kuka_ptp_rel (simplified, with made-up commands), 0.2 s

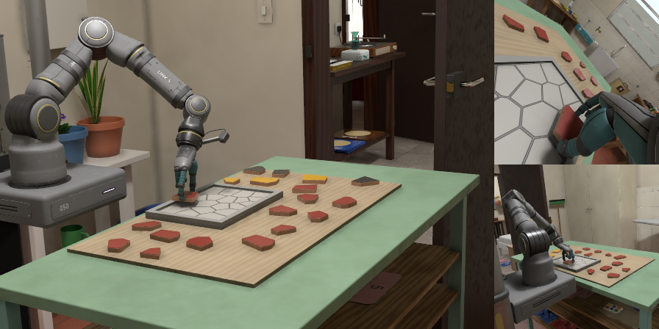R joints -86 45 -50 107 0 61 120, 370 175 47, 1 -3 -100, 18 -98 3, 32, tips 13 8 104, 13 68 105, 5 38 53. Torso joints 526. Base. Camera 1463 -1305 552, -51 83 -23, 85 52 -4

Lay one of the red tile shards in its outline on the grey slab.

PTP_REL {A1 0.30, A2 0.71, A3 0.51, A4 0.09, A5 0.37, A6 -0.72, A7 0.18}
GRIP(17.0)
